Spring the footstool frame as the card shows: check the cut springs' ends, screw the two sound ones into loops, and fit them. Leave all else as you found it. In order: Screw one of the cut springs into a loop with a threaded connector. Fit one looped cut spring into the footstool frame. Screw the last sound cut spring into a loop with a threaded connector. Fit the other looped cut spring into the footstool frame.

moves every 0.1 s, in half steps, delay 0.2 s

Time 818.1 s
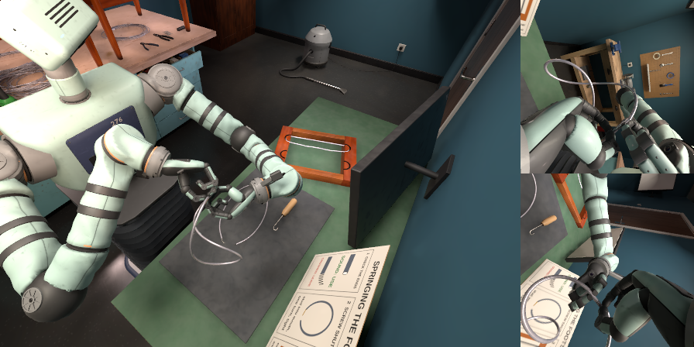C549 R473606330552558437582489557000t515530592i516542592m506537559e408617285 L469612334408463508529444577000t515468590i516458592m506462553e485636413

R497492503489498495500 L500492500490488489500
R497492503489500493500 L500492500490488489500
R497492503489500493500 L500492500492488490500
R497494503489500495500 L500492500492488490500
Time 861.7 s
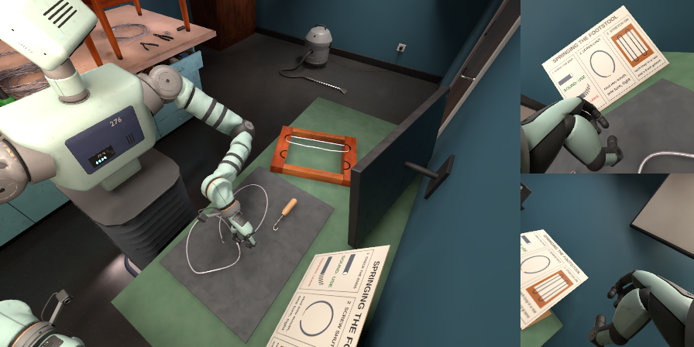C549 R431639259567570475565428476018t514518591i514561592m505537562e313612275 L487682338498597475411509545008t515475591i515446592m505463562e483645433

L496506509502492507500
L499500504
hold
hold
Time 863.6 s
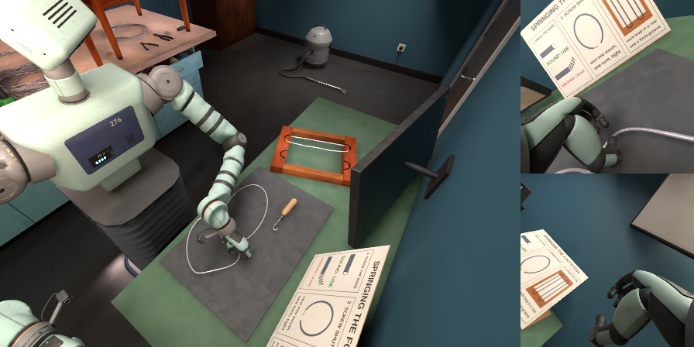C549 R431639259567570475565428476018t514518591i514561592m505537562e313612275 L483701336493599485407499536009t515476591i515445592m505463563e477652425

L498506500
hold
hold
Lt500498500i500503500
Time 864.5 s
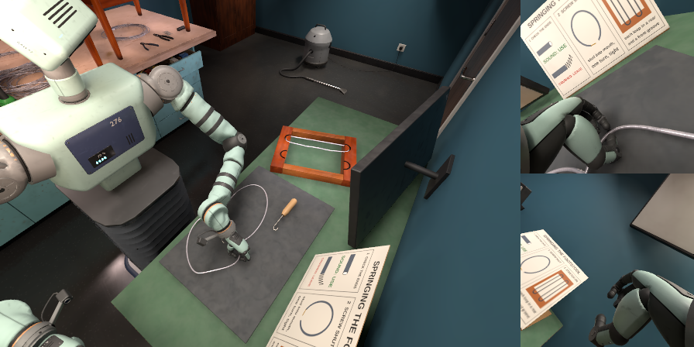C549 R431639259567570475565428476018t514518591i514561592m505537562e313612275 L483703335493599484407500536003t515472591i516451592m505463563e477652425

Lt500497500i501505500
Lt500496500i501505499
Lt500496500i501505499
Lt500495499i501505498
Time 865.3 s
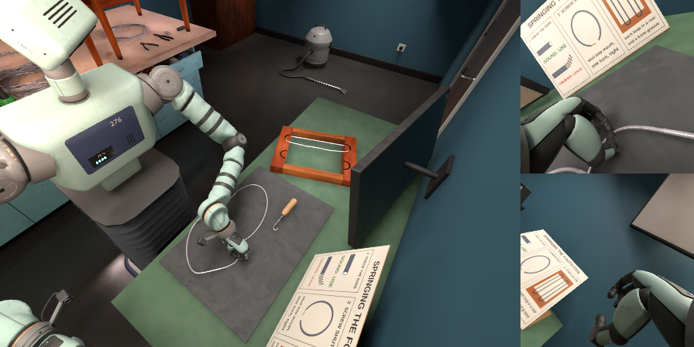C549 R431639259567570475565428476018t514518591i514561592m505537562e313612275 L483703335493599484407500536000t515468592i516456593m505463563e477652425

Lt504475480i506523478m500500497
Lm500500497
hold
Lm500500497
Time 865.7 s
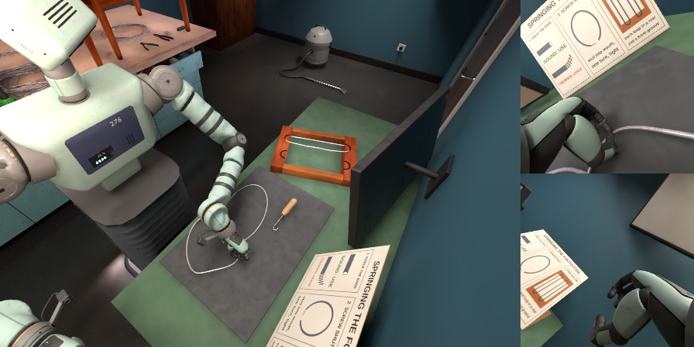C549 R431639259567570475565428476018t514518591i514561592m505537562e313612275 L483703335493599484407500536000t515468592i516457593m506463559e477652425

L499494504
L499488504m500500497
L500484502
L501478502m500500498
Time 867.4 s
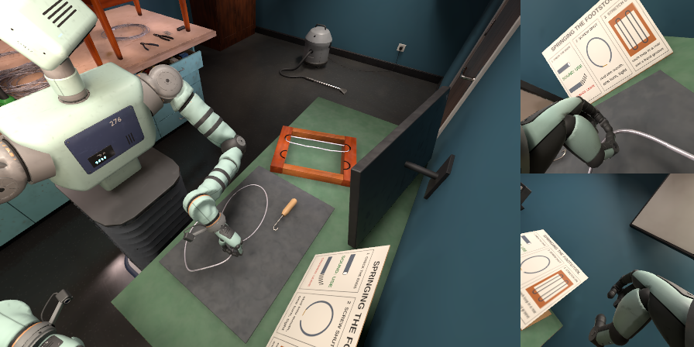C549 R431639259567570475565428476018t514518591i514561592m505537562e313612275 L478684331502598482405507532000t514468592i516457593m506462553e475651419

L484434488497494489500e480502462
L486432490497492489500e478500462
L492428492495490486500e473502458
L495424495496490485500e471502458
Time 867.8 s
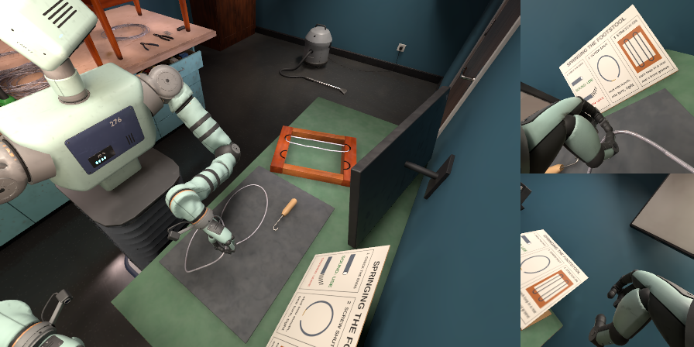C549 R431639259567570475565428476018t514518591i514561592m505537562e313612275 L475670328510598480405515526000t514468592i516457593m506462553e471653411

L497422497496488485500e469500458
L499422498496488483500
L500422498496490483500
L507428504496490485500
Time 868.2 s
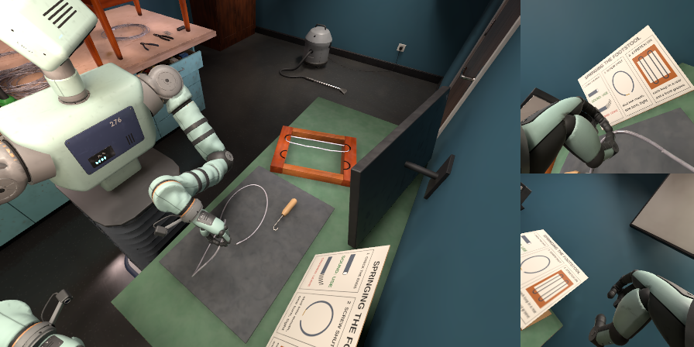C549 R431639259567570475565428476018t514518591i514561592m505537562e313612275 L474654326522595478405526518000t514468592i516457593m506462553e464653402

L514438510496488485500
L524450520496490485500
L534462531497492487500e510500509
L545474542497492489500e517504523
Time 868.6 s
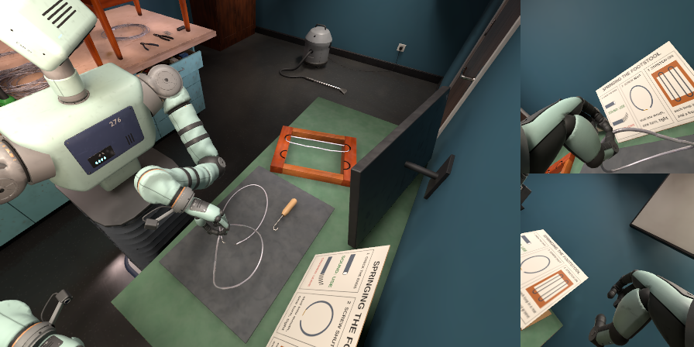C549 R431639259567570475565428476018t514518591i514561592m505537562e313612275 L476638326534591478408537509000t514468592i516457593m506462553e459652394

L552482550497492489500t505475479e534502539
L555486553497492487500e544498546
L557488553497492487500e545496550
L557488553497492489500e539496551
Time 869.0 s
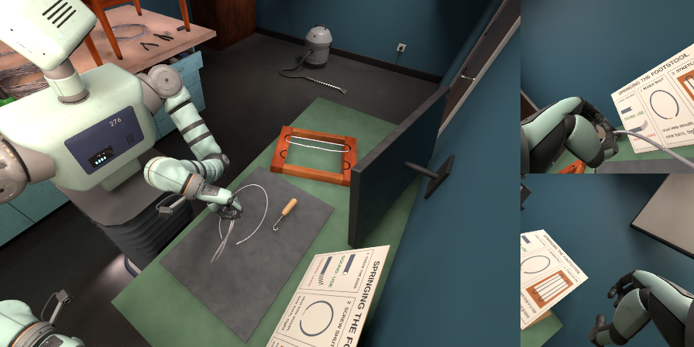C549 R431639259567570475565428476018t514518591i514561592m505537562e313612275 L486632334544587478411545503000t514468592i516457593m506462553e463652399

L555488553497490489500
L555488553497490489500
L552488550497492489500
L531492532
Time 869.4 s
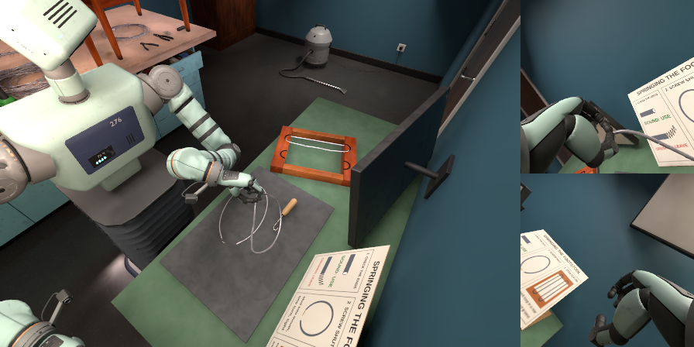C549 R431639259567570475565428476018t514518591i514561592m505537562e313612275 L499630345553582479416553496000t514468592i516457593m506462553e472652411

L509496513
hold
hold
hold
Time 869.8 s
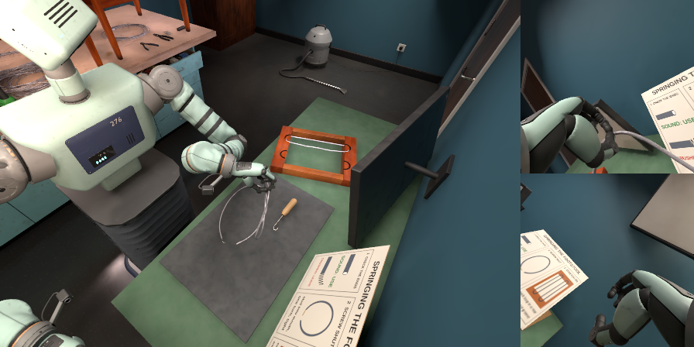C549 R431639259567570475565428476018t514518591i514561592m505537562e313612275 L507629352558579480418557492000t514468592i516457593m506462553e477650419

hold
hold
Rt500499502i499502503
Rt500494508i498508509
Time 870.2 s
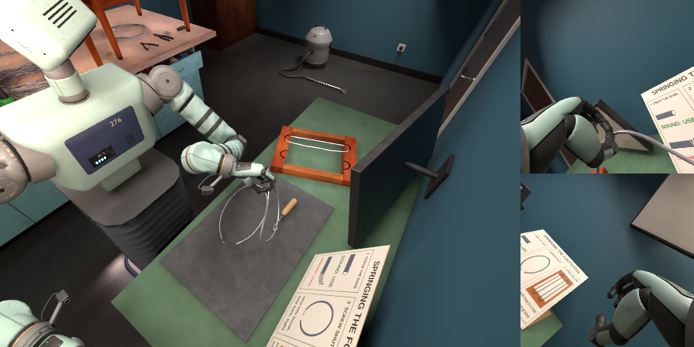C549 R431639259567570475565428476018t514518591i514561592m505537562e313612275 L507629352558579480418557492000t514468592i516457593m506462553e477650419

Rt501483513i498519512
Rt501475511i500524509
Rt500478505i501516504
Rt498487500i501509499
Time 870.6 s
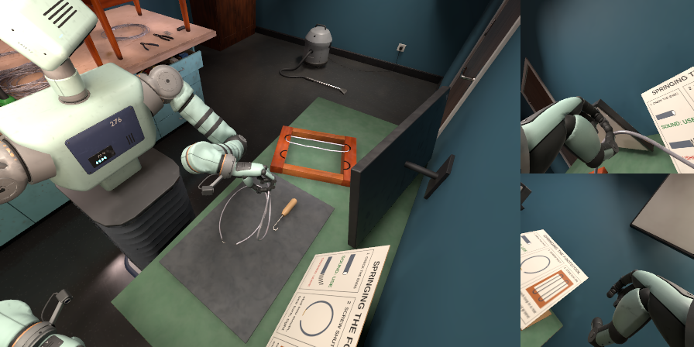C549 R431639259567570475565428476029t514512598i512570601m505537562e313612275 L507629352558579480418557492000t514468592i516457593m506462553e477650419

hold
Rt499498499
hold
hold
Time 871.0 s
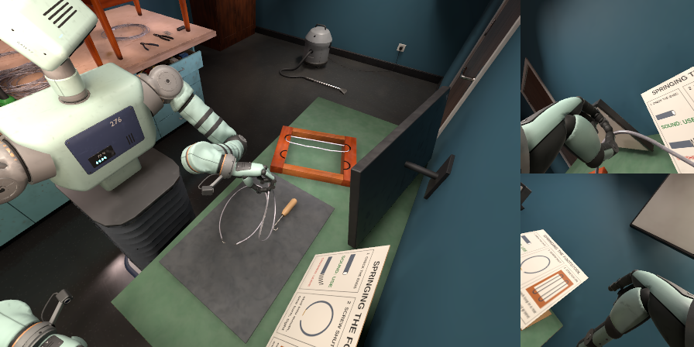C549 R431639259567570475565428476059t513490604i513586605m505537562e313612275 L507629352558579480418557492000t514468592i516457593m506462553e477650419

hold
hold
hold
hold
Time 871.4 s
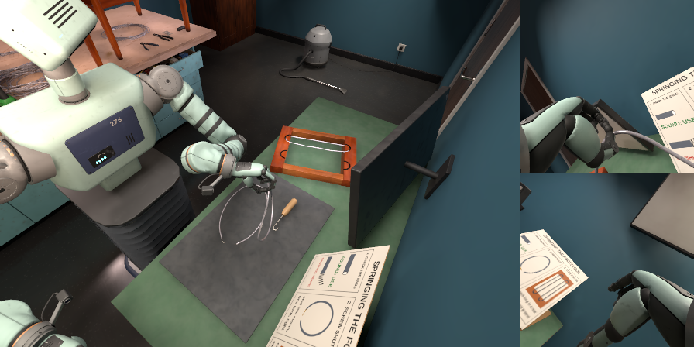C549 R431639259567570475565428476059t513490603i513586605m505537562e313612275 L507629352558579480418557492000t514468592i516457593m506462553e477650419

hold
hold
hold
hold
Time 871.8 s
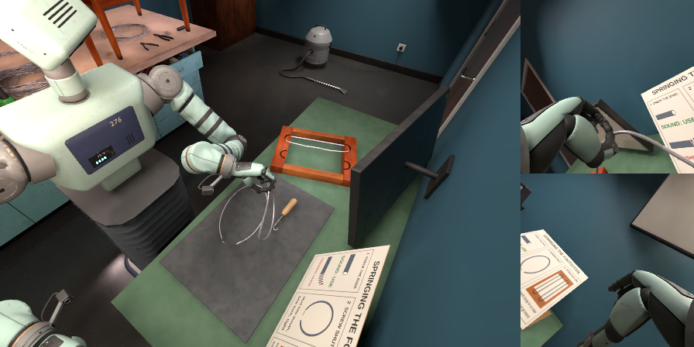C549 R431639259567570475565428476059t513490603i513586605m505537562e313612275 L507629352558579480418557492000t514468592i516457593m506462553e477650419

hold
hold
hold
hold
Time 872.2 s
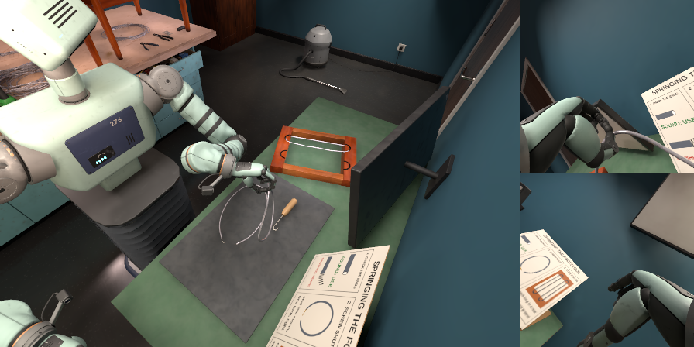C549 R431639259567570475565428476059t513490603i513586605m505537562e313612275 L507629352558579480418557492000t514468592i516457593m506462553e477650419

hold
hold
B498505498
B493516494
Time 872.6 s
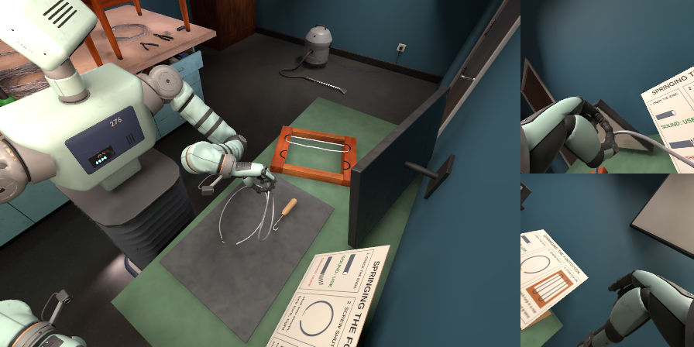C549 R431639259567570475565428476059t513490603i513586605m505537562e313612275 L507629352558579480418557492000t514468592i516457593m506462553e477650419

B487529489
B483540486
B480548483
B478553481
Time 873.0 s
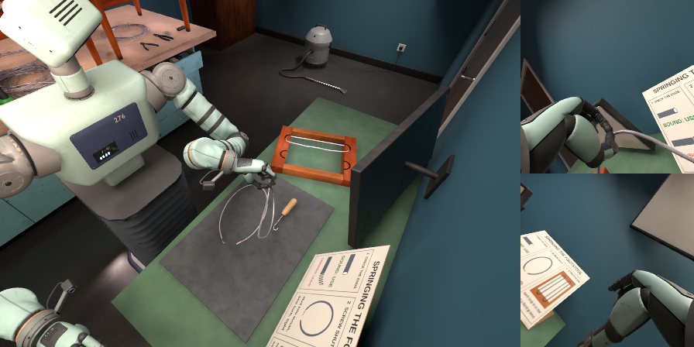C549 R429640267567570474565428474059t513490603i513586605m505537562e313612284 L507629357557579479418557494000t514468592i516457593m506462553e479650425

B478554481
L499498496 B479550482
B481544484
B485535487
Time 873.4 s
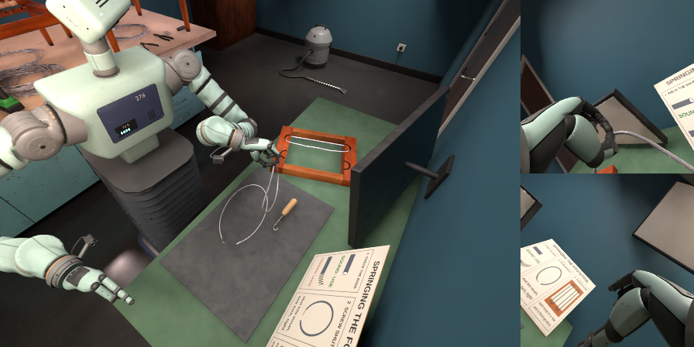C549 R428639291565570470563428471059t513490603i513586605m505537562e312612311 L511629377556579475418557499000t514468592i516457593m506462553e486650443

B490523491
B496511496
B496508497
B491516494
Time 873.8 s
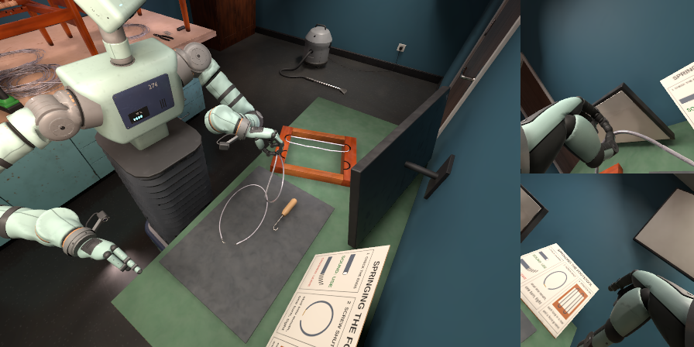C549 R428639304564570467562428469060t513490603i513587605m505537562e312612331 L514629387555579473418557501000t514468592i516457593m506462553e491650455

B485527490
B479538486
B474546483
B472550481
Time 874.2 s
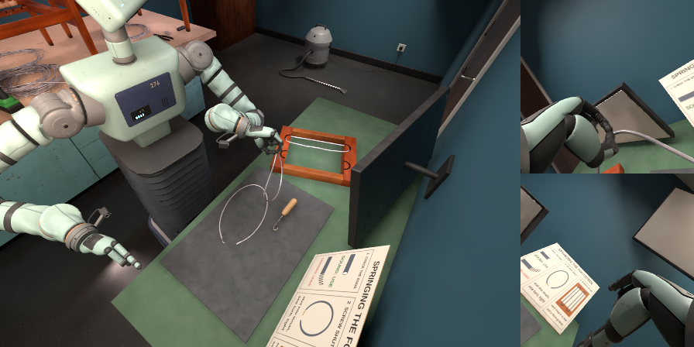C549 R426641310563570467561428467060t513490603i513587605m505537562e312612341 L514629391554579473418557504000t514468592i516457593m506462553e493650461

B473551481
B474548482
B477541484
B482533487
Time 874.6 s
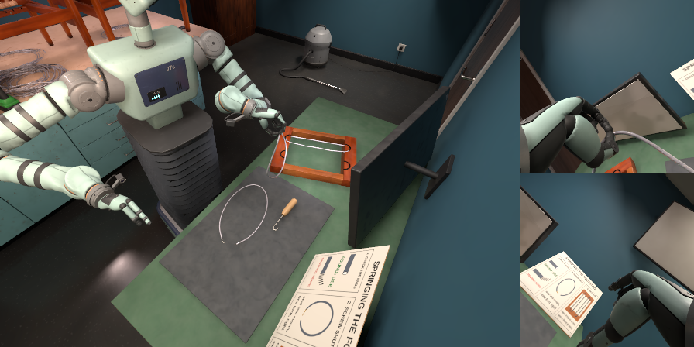C549 R424639335561570462559428464060t513490603i513587604m505537562e312612369 L517629411553579469418557508000t514468592i516457593m506462553e500650480

B488522492
B494510496
B495507497
B490514494
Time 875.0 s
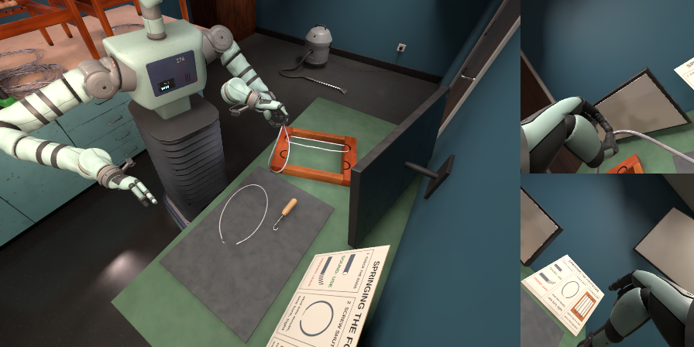C549 R424639349560570460558428462060t513490603i513587604m505537562e313612390 L520629422551579467419557511000t514468592i516457593m506462553e505650492

B482525490
B474535486
B469542483
B466546482
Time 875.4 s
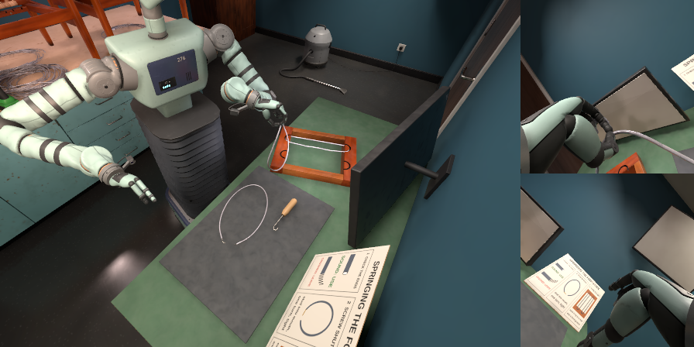C549 R422641355559570460557428460060t513490603i513588604m505537562e313612399 L519629425551579467419557514000t514468592i516457593m506462553e507650498

B466547481
B468545482
B472539484
B478531487
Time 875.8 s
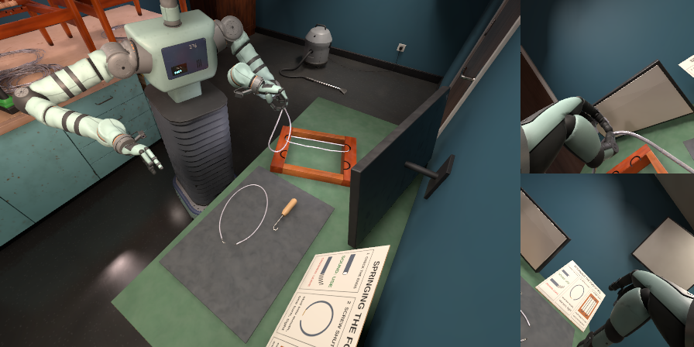C549 R420639382557570456555428457060t513490603i513588604m505537562e313612428 L521629446549579463420557517000t514468592i516457593m506462553e513650516

B485521491
B493510496
hold
hold
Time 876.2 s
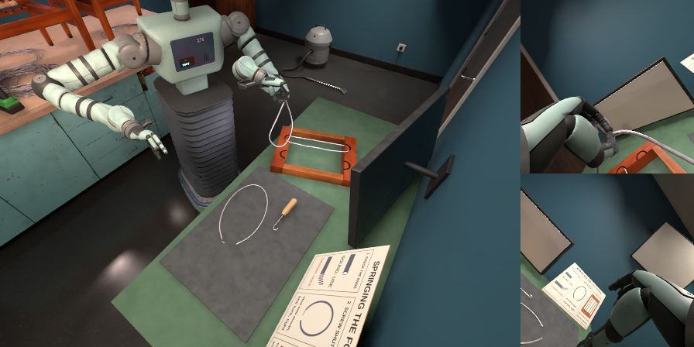C549 R420639396555569453553428456060t513490603i513588604m505537562e315612448 L524629457547579461421557520000t514468592i516457593m506462553e517650528

hold
hold
hold
hold
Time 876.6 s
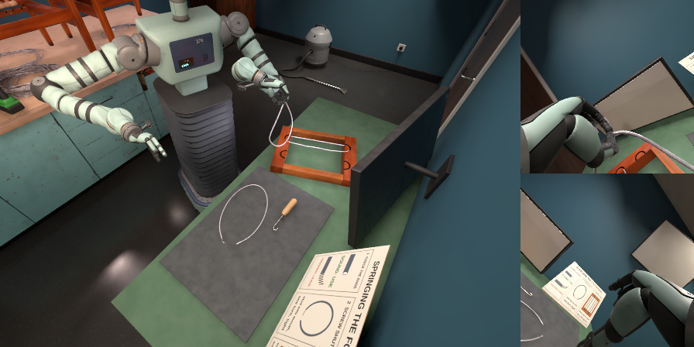C549 R420640394555570454553428455060t513490603i513588604m505537562e315612449 L523629455547579462421557521000t514468592i516457593m506462553e518650529

hold
hold
hold
hold
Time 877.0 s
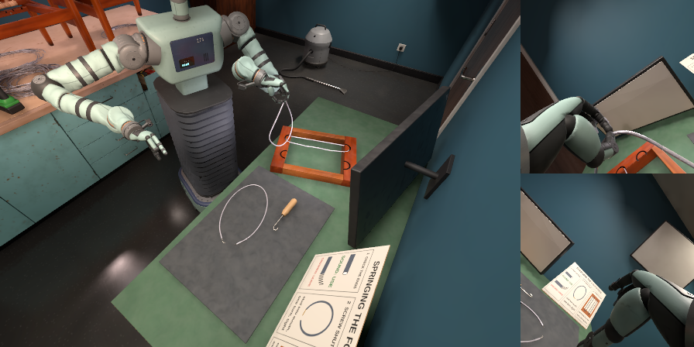C549 R420639395555570454553428455060t513490603i513588604m505537562e315612449 L523629456547579461421557520000t514468592i516457593m506462553e518650529

hold
hold
hold
hold
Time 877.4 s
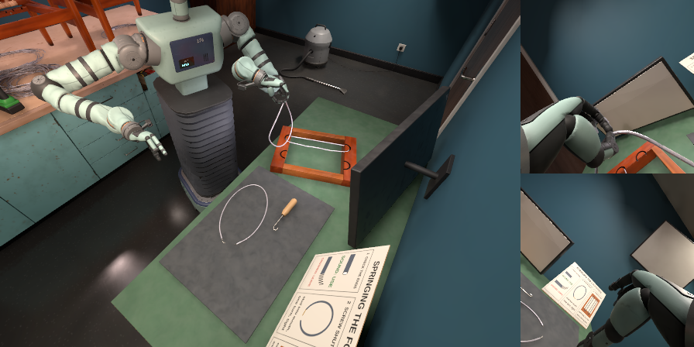C549 R420639395555570454553428455060t513490603i513588604m505537562e315612449 L523629456547579461421557520000t514468592i516457593m506462553e518650529

hold
hold
hold
hold
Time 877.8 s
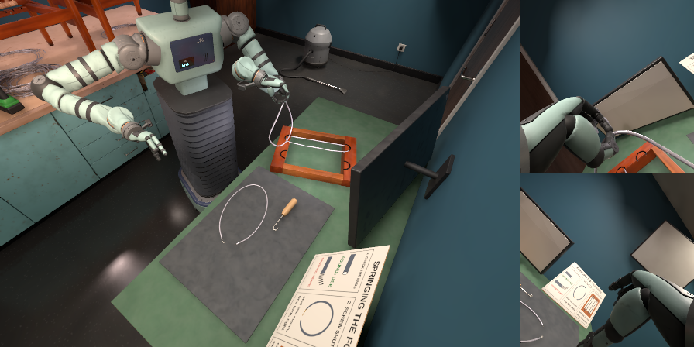C549 R420640395555570454553428455060t513490603i513588604m505537562e315612449 L523629456547579461421557520000t514468592i516457593m506462553e518650529

hold
hold
hold
hold
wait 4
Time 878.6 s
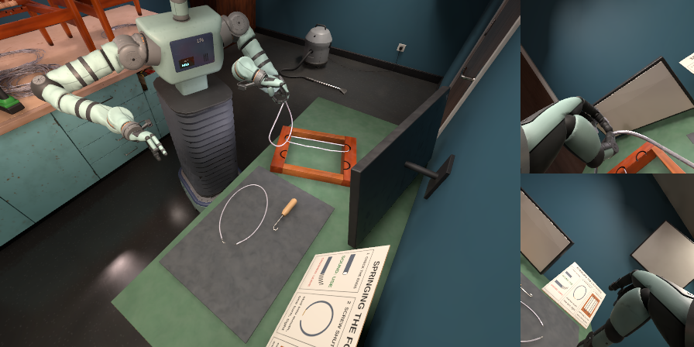C549 R420639395555570454553428455060t513490603i513588604m505537562e315612449 L523629456547579461421557520000t514468592i516457593m506462553e518650529

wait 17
R532508522500494502500t500506502i500497501 L487518501500500502500
R562522542501490502500t500513503i500492502 L474536498
R571526548501488502500t500507501i500498500 L476540496501500502500
R571526548501488502500t500508500i500496500 L485538494501500504500
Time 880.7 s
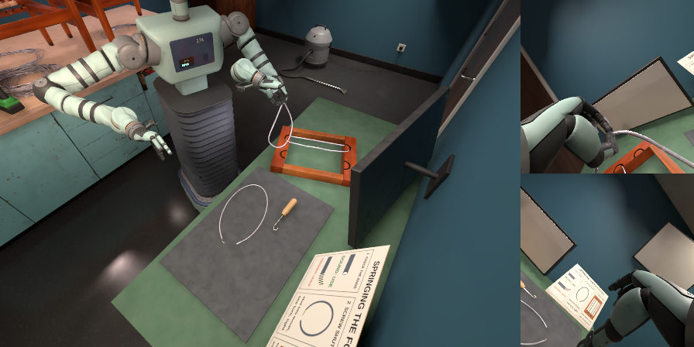C549 R425641398556570455555429457057t513492604i513586605m505537562e316613448 L521632456547579461420557520000t514468592i516457593m506462553e517651529

R570524550501488502500t500508499i500494499 L499532494501500506500e504500507
R572524550501486502500t500510500i500494499 L514524493501500506500
R573524549501486502500t500511500e556540472 L533516490501500506500
R571524548501488502500t500511500i500494499e560538475 L548512489501500506500
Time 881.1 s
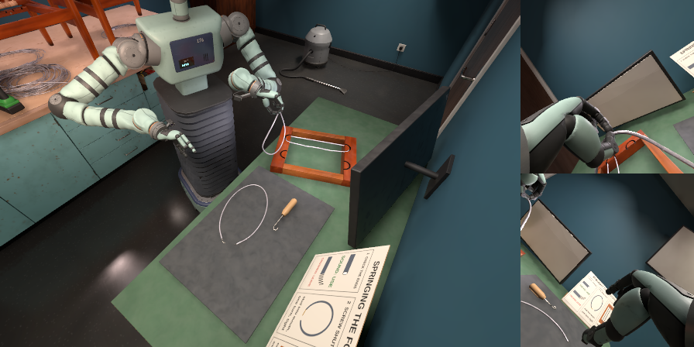C549 R441648408558571461560430461040t513504605i513576607m505537562e326624442 L519640453544581462418554521000t514468592i516457593m506462553e515653530

R567526547501488502500t500509500i500490500e558538481 L554512488501500506500
R564526549501488502500t500509500i500489500 L555514487502500507500
R559524547501488502500t500507500i500489500 L555518487502500507500
R553524546501490502500t500507499i500491499 L557520487500502508500
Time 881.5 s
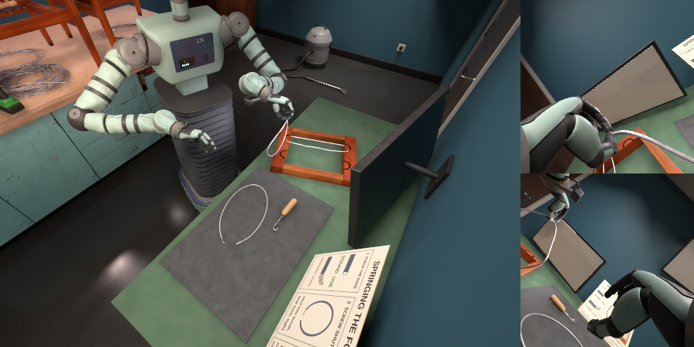C549 R456655418560573467565431466024t513516605i513567606m505537562e339634437 L529644450541584463416550521000t514468592i516457593m506462553e521649533

R546524546501492502500t501521494i502478494m500500498 L557524487500502508500e534466514
R543524545502492500500t500500499i500498500m500500501 L555528487502500509500e529470509
R541524545502492500500t501512496i502488496m500500499 L550532488502500509500e521478507
R537526542501492502500t499491502i499508502m500500501 L546538489502500509500e515484506
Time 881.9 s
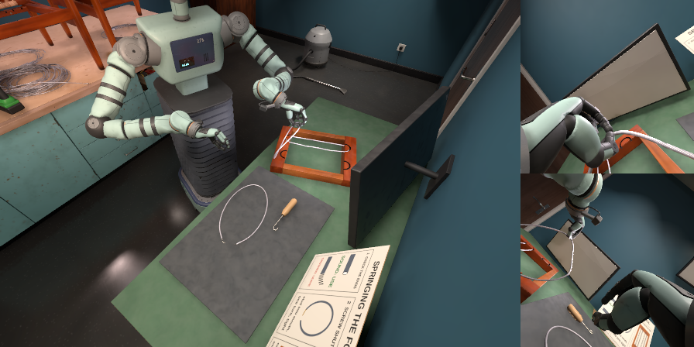C549 R468661429561574472568433470001t513530602i514549603m506537561e351642437 L542650447535587465413544522000t514468592i516457593m506462553e528643536

R537524544500492502500 L542542490502500509500
R537524544500494500500 L539544491502502511500
R537522544502494500500t500496501e541522510 L535544492502502511500
R539524544501492502500 L528544494502500509500
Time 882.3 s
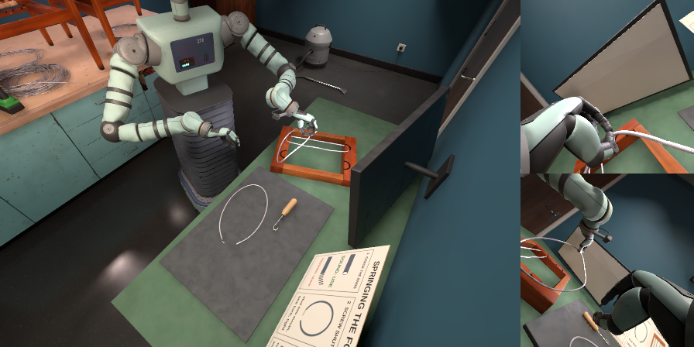C549 R477667438562575476570434474009t513525604i513554605m506537562e360649439 L552660444529590466410538522000t514468592i516457593m506462553e532640537

R537524542501492502500 L522546495502500507500
R535524541502494500500 L517548496500502508500t506479483i505519481
R537524544500494500500 L515544497500500508500t508484489i502510492e497498495
R537524544500492502500 L511540498502500507500t508485490i502509494e496498491
